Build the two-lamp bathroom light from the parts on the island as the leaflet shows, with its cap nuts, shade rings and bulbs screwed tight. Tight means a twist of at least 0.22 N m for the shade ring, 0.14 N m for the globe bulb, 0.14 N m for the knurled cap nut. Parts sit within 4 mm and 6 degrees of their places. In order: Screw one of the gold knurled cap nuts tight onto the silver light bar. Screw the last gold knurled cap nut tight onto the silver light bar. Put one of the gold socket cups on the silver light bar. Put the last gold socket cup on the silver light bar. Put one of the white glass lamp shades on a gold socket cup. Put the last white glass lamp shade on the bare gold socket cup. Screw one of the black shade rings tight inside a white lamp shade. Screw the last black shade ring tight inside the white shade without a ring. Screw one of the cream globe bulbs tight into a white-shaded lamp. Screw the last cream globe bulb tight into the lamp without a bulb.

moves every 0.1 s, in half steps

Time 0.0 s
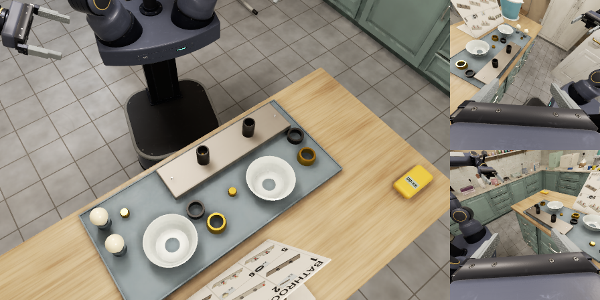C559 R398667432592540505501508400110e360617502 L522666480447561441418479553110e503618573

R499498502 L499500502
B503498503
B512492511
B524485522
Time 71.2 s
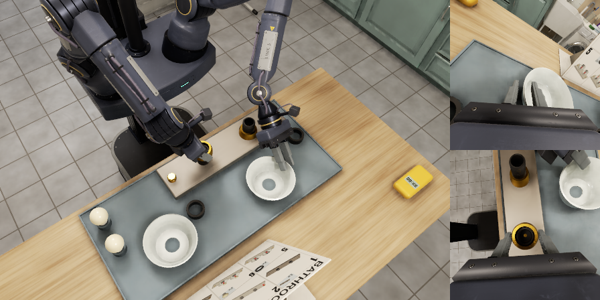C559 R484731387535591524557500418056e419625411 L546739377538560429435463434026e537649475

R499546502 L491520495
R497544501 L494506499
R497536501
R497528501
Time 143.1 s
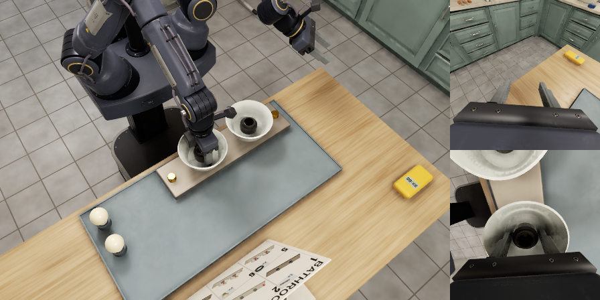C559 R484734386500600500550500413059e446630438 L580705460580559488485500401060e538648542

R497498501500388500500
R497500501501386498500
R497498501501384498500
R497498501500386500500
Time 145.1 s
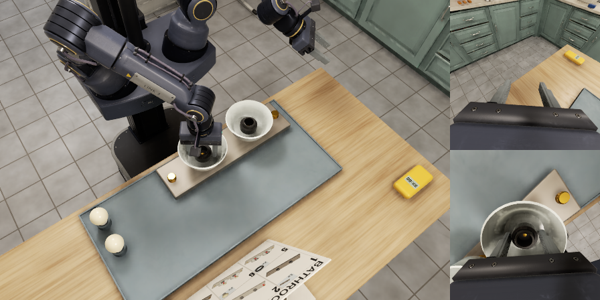C559 R484734386500600499400500492059e420631402 L580705460580559488485500401060e538648542

R497498501501388498500
R499498502501398498500
R497500501500416500500
R497500501500448500500
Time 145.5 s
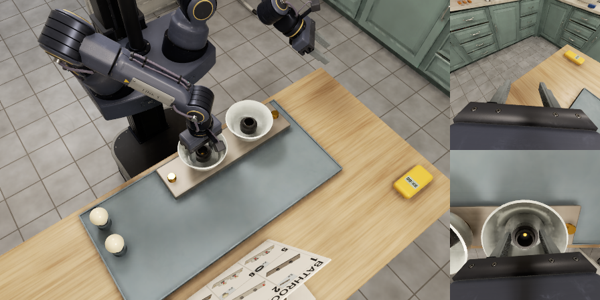C559 R484734386500600500427500431059e417634397 L580705460580559488485500401060e538648542

hold
hold
R497498501500500500486
hold
hold
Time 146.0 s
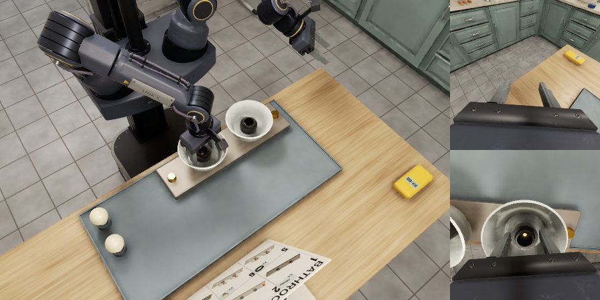C559 R484734386500600500430500428055e417634397 L580705460580559488485500401060e538648542

hold
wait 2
R497500501500502500492
hold
hold
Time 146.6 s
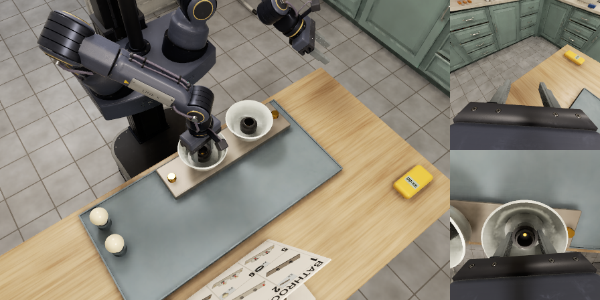C559 R484734386500600500430500429051e417634397 L580705460580559488485500401060e538648542

R497500501500532500500
R497500501500568500500
R497500501500594500500
R497500501500608500500
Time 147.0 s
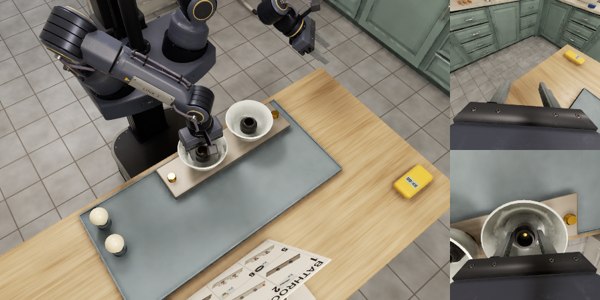C559 R484734386500600500407500463051e419633399 L580705460580559488485500401060e538648542

R497500501500614500500
R497500501500616500500
R496500500500616500500
R496500500500616500500e522488532
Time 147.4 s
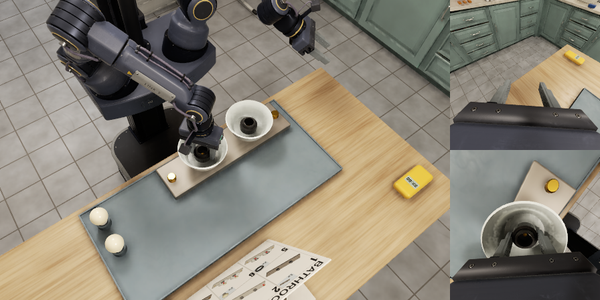C559 R484734386500600500410500543051e422630405 L580705460580559488485500401060e538648542

R496500500500616500500
R496500500500614500500
R496500500500614500500
R495500501500614500500
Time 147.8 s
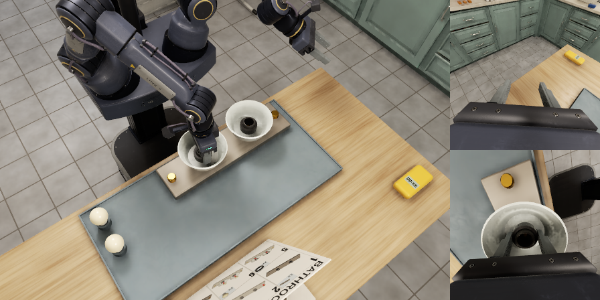C559 R484734386500600500471500596051e426628412 L580705460580559488485500401060e538648542

R495500501500616500500
R495500501500616500500
R495500501502614501500
R495500501502616501500e531500538
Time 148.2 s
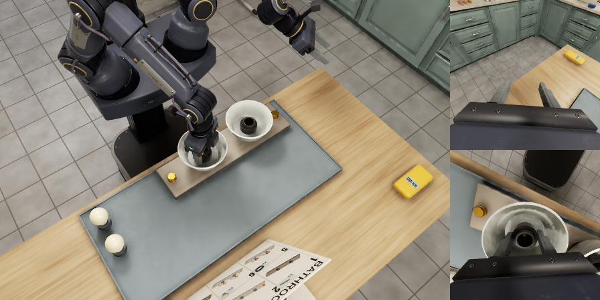C559 R484734386500600500552500586051e431627418 L580705460580559488485500401060e538648542

R493500503502616501500
R495500504502616501500
R495500504502614501500
R495500504502614501500
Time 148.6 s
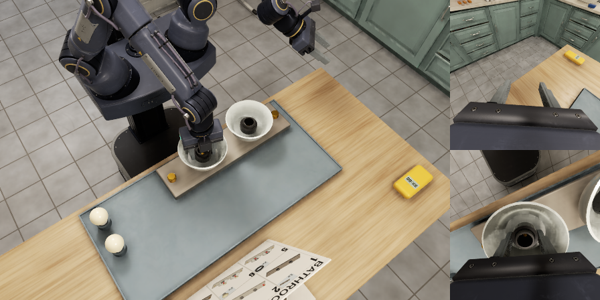C559 R484734386500600500598500520051e437627426 L580705460580559488485500401060e538648542

R495500504500616500500
R496500502500614500500
R498500503500614500500
R498500503500614500500
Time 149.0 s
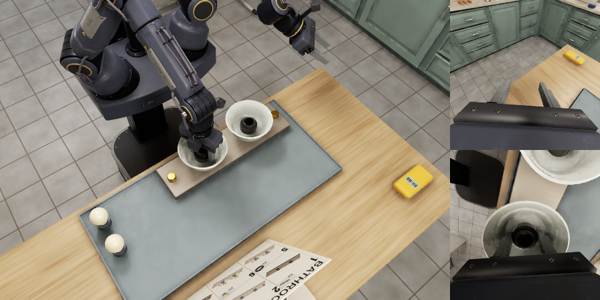C559 R484734386500600500580500441051e442628434 L580705460580559488485500401060e538648542

R498500503500602500500
R498500503500588500500
R498500503500572500500
R499500502500560500500e523514523
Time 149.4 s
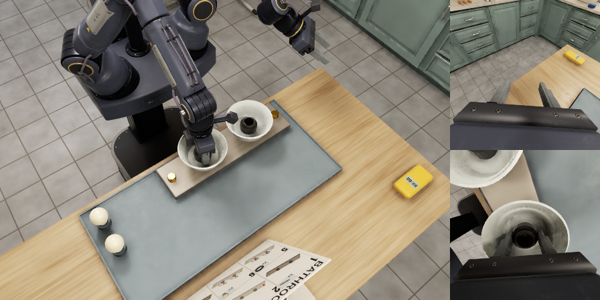C559 R484734386500600500527500404051e447631440 L580705460580559488485500401060e538648542

R499500502500554500500
R499500502500554500500
R496500502500556500500
R495500501500556500500
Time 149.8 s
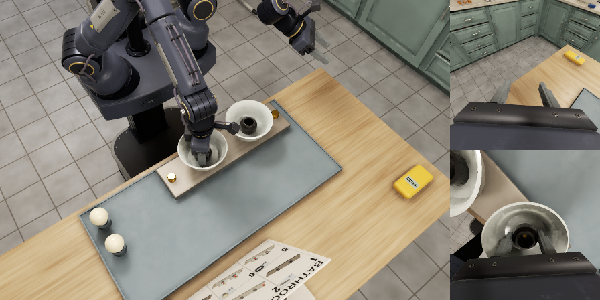C559 R484734386500600500489500401050e451633444 L580705460580559488485500401060e538648542

R495500501500556500504
R495500501500556500500
R496500502500538500490
hold
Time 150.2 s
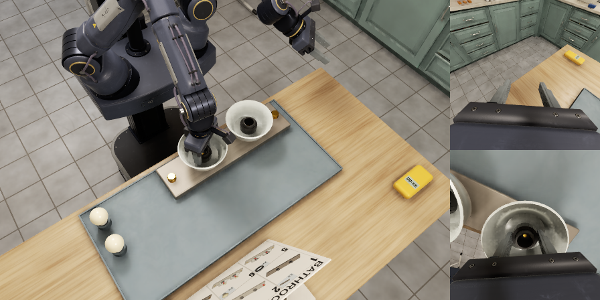C559 R484734386500600500457500410051e454635447 L580705460580559488485500401060e538648542

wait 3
R497500501500500500504
hold
hold
R497500501500520500490
R497500501500542500500
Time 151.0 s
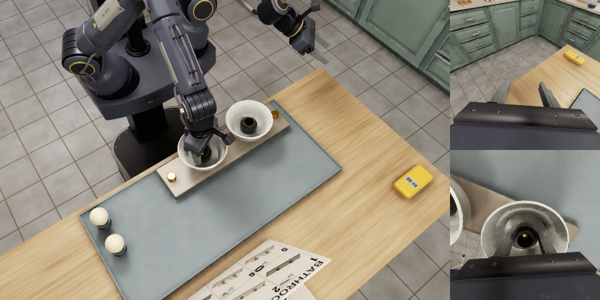C559 R484734386500600500452500412051e454636447 L580705460580559488485500401060e538648542

R497500501500552500500
R497500501498550499500
R497500501498536499500
hold
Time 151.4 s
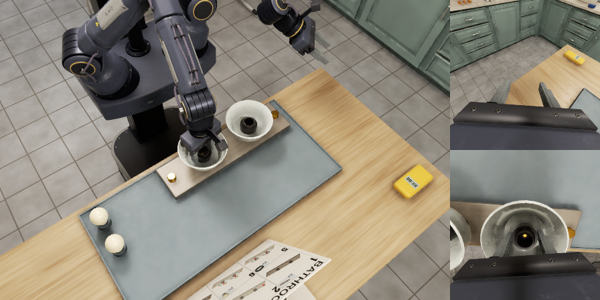C559 R484734386500600500428500431051e456638450 L580705460580559488485500401060e538648542

R497500501500506500500
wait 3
R497500501500502500514
R497500501500502500509
hold
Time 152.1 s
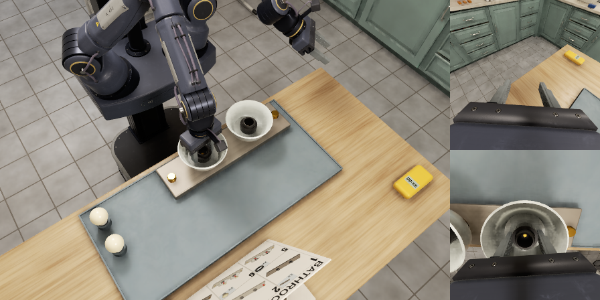C559 R484734386500600500427500432056e456638450 L580705460580559488485500401060e538648541

hold
R497490501 L488498493498498503500
R497474501 L470502480496496507500
R498458499 L448506462492492516500e524506456
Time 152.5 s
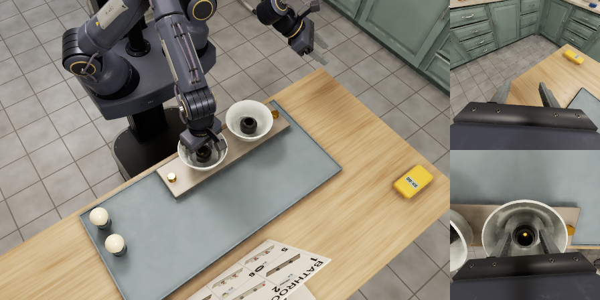C559 R484732386500600500426500432059e456637450 L577705458578561488486499401060e539648539

R498448499 L427510444489484530500e534514436
R491446495500494500500 L415512432485478540500e537516420
R479452488500484500500 L408514428486476543500e536520414
R461462476500464500500 L407514430486476543500e531522411
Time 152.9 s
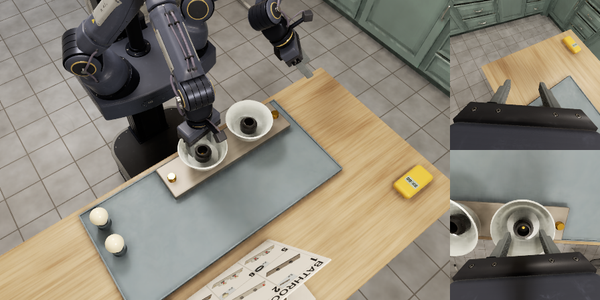C559 R482722385500600499430500429059e451633451 L561708445562578491502487401060e546651524

R441470462500440500500 L406516431487474544500e526526411
R427474451500424500500 L406516431490472543500e520526409
R418480446500416500500 L407518430493470542500e515530406
R417486445502412501500 L409518431494470541500e509534407
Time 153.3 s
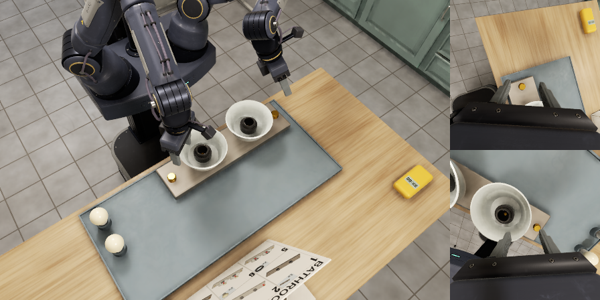C559 R471717377500600500466500406059e440625441 L545711432540591494523484404060e550656505

R417488445500410500500 L406520431497470540500e506536410
R421490445500412500500 L411524434499470539500e501538414
R418492446500414500500 L416528437500470538500e498542422
R418496446500414500500 L433530452501476529500e499540441
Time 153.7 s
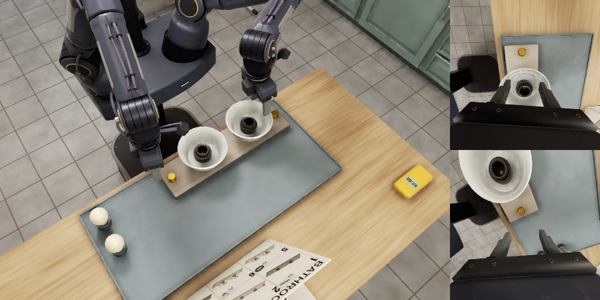C559 R452715364500600500536500407059e426620429 L524717416510600499550495414060e551664487

R420498447500414500500 L457526471500484519500e500530465
R422500448500416500500 L478518486500492512500
R423502449500418500500 L491510495
R423504449500418500500
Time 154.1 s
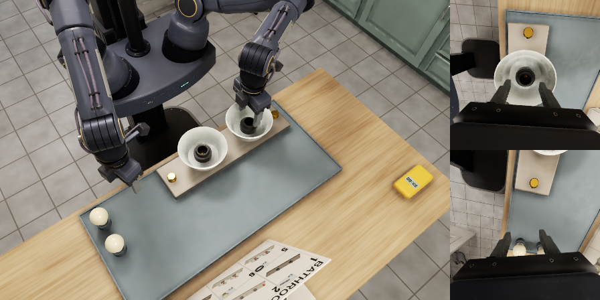C559 R435715352500600501583500445059e414620418 L518722411500600501557500418060e551668482

R427508451499420502500
R430512453497422501500
R432518454498422499500
R445520464500438500500 L499500502
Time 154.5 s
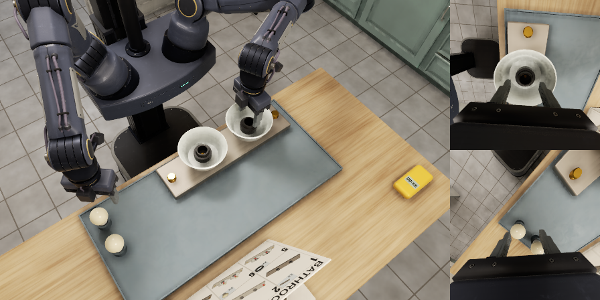C559 R421718342500600500600500498059e406623410 L518722411500600500557500418060e551668482

R464520478500460500500e497514475
R484516492500480500500
R494510499
hold
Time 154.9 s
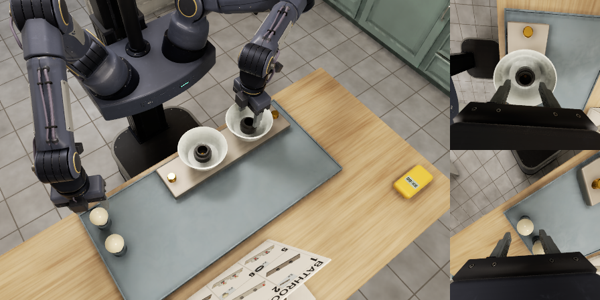C559 R416722338500600501598500518059e405625406 L518722411500600500557500418060e551668482

R499500502498498499500 L499498502
hold
R499498502500500500500
hold
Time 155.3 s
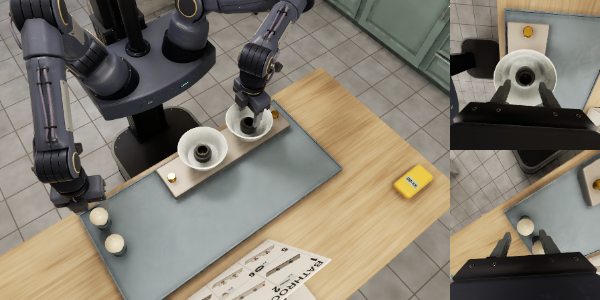C559 R416722338500600500598500518059e405625406 L518722411500600500557500418060e551668482

hold
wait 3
R502498504 L501500503
hold
hold
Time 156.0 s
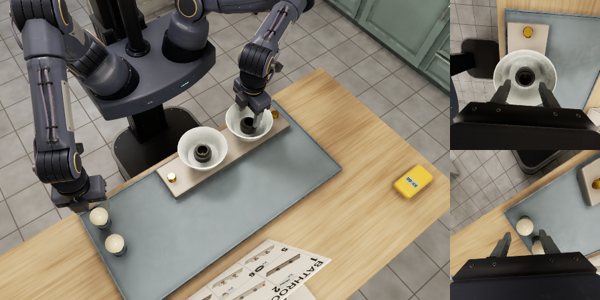C559 R416722338500600500598500518059e405625406 L518722411500600500557500418060e551668482

hold
L500514504500500500504
L500530504
L501542503
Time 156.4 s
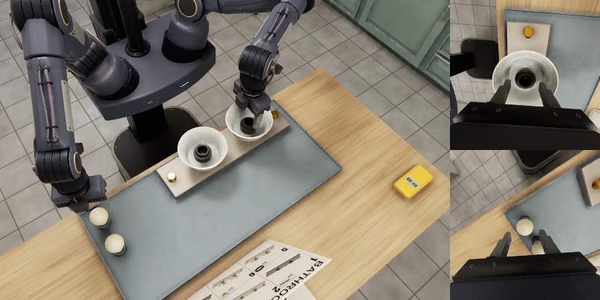C559 R416722338500600500598500518059e405625406 L518725411500600500557500418060e551670482

L501546503
L500540504e507526497
L501530503
L499516502
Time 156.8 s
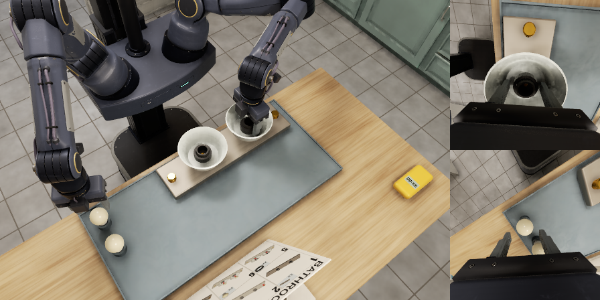C559 R416722338500600501598500518059e405625406 L518734412500600500557500418064e553674482

hold
L499500502500500500503
L499498502500500500481
hold
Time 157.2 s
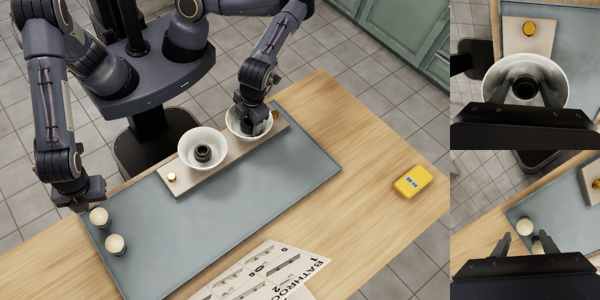C559 R416722338500600500598500518059e405625406 L518735412500600501557500418067e553674482

hold
hold
hold
hold
L498498503500500500493
L498498503500500500504
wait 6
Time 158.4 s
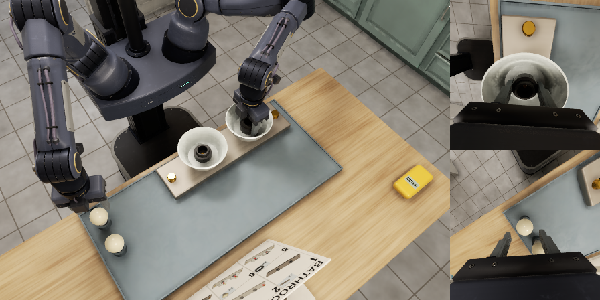C559 R416722338500600500598500518059e405625406 L519734411500600500557500418051e553674482

R499518502500500500505 L498498503500510500500
R497540501 L498498503500520500500
R497554501 L498498503500538500500
R497554501 L496498502500552500500e504514498
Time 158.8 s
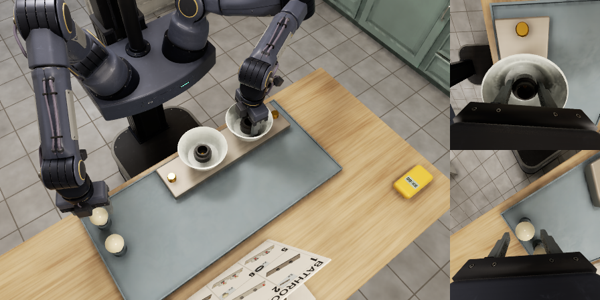C559 R416729338500600501598500518064e407627403 L519734412500600500547500412052e553674482

R499550502500500500497 L496498502500560500500
R498538503 L496500502500560500490
R501522503 L498500503500560500500
L497498505502558501500e502516497
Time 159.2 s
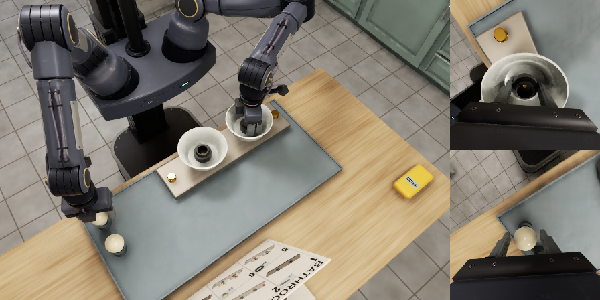C559 R416737338500600501598500518062e409630399 L519734411501600500509500400052e553676482

R499498502 L497498505500558500500
L498498503500556500500
L500500504502536501500
L500500504500516500500
